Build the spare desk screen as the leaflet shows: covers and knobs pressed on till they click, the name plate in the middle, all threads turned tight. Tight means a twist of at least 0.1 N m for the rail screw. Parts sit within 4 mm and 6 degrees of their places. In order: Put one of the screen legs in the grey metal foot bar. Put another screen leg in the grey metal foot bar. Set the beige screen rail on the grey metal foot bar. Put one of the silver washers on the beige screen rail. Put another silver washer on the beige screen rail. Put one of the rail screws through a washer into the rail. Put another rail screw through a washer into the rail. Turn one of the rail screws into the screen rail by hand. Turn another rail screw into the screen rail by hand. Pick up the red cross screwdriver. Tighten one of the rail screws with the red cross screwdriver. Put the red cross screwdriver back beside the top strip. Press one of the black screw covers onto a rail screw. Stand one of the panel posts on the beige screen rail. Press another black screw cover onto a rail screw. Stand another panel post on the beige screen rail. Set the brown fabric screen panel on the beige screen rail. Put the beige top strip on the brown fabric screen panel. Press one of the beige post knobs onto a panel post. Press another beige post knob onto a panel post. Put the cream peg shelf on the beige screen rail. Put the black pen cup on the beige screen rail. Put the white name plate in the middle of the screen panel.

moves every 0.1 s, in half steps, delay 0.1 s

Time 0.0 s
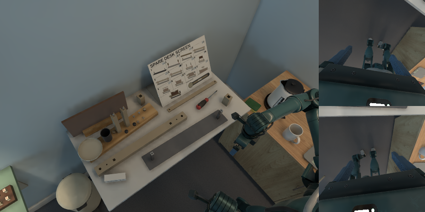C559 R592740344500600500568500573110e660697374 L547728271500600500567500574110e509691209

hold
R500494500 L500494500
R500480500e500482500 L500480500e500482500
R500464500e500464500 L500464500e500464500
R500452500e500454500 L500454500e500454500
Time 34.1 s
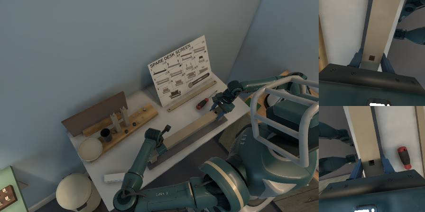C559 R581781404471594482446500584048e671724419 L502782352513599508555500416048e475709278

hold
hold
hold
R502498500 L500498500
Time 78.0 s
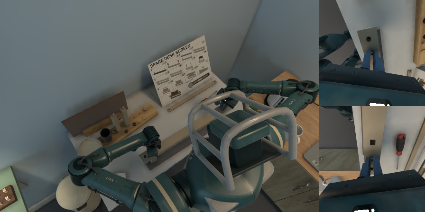C559 R592774410501600501426500567010e660700387 L492775346499600500485500599010e433702303

R500500500500544502500
R500500500500568500500 L500500500500514500500
R500500500500576500500 L500500500500552500500
R498500500500566500500 L500500500500586500500
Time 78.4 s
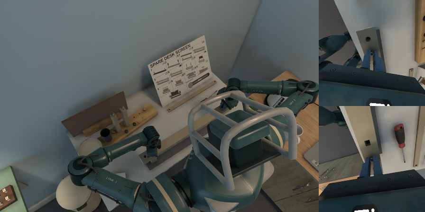C559 R592774410500600501454500589010e660700387 L492775346499600500494500600010e433702303

R498500502500536500500 L500500500498598500500e501480506
R498500502500510500500 L500500500498598500500
L500500500500600500500
L500500500500600500500
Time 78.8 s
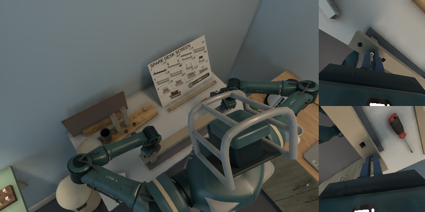C559 R592774410501600501476500597010e660700387 L492775346499600500562501579010e433699304

L500500500500600500500
L502500500500600500500
L502500500500598500500e505482507
L500500500500598500500
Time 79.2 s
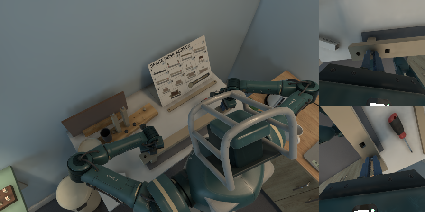C559 R592774410501600501476500597010e660700387 L492775346499600500599501515010e433696305

L500500500500600500500
L500500500500584500500
L502500500500546500500
hold
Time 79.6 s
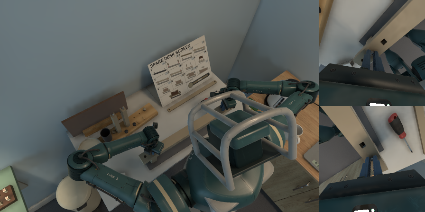C559 R592774410501600500476500597010e660700387 L492775346499600500588501453010e434693306

L502500500500502500500
hold
R500500500500500500500
hold
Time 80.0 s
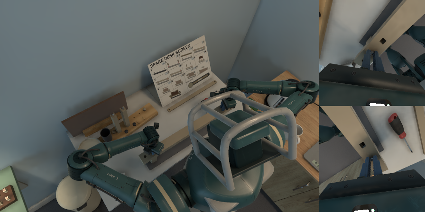C559 R592774410501600501476500597010e660700387 L492775346499600500587501451010e434693306

hold
hold
R500500500500452502510 L502500500500452500510
R498500502500406502500 L502500500500406500500
R500500502500390500500 L500500500500388500500
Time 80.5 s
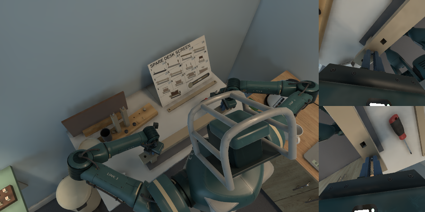C559 R592774410500600500454500589018e660700387 L492775346499600500596501472019e434695306

R500500500500390500500 L498500500500390500500
R500500498500388500500 L498500500500388500500e495510493
R500500500500388500500 L500500500500388500500
R500500500502388500500 L500500502500388500500
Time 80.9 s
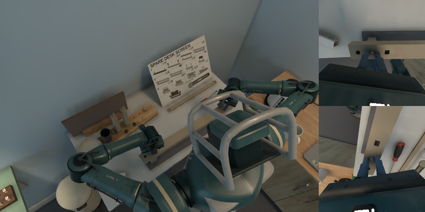C559 R592774410500600500404500527020e660700387 L492775346499600500585501552020e433698305

R500502500502388500500 L500500500500388500500
R500500500500390500500 L500500500500390500500
R500500500500388500500 L500502500500388500500e499512496
R500500500500388500500 L500500502502388500500
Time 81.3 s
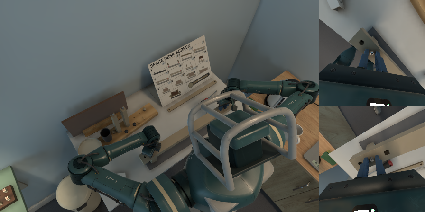C559 R592774410500600500415500447020e660700387 L492775346499600499519501598020e433702304

R500500500500388500500 L500500500502388500500
R500500500500388500500 L500500498500388500500
R500500500502388500500 L500500500500390500500
R500500500502388500500 L500500502500388500500e499512496
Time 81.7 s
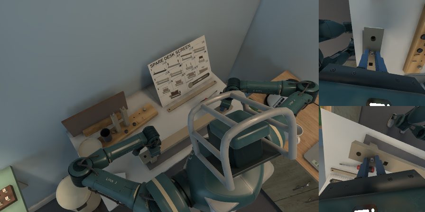C559 R592774410500600500483500402020e660700387 L492775346499600500440500580020e433706302

R500500500500388500500 L500500500500388500500
R500500500500390500500 L500500500500390500500
R500500500500388500500 L500500500500388500500
R500500500500388500500 L500500500500388500500
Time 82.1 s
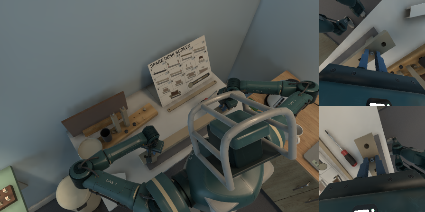C559 R592774410500600501561500421020e660700387 L492775346499600500401499510020e433709301

R500500500500388500500 L500500500500388500500e501512496
R500500500500388500500 L500500500500388500500
R500500500500390498481 L500500500500390500480
R500500500500388500500 L500500500500388500500
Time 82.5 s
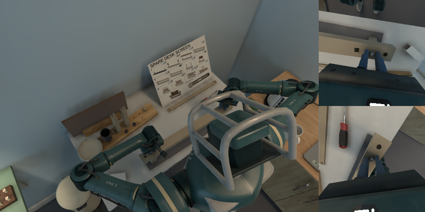C559 R592774410500600500600500492020e660701387 L492775346500600500426499433019e433713300

R500500500500402500500 L500500500500402500500
R502500500500480500500 L502500500500480500500
R502500500500564500500 L502500500500564500500e499484506
R500500500500604500500 L502500500500604500500
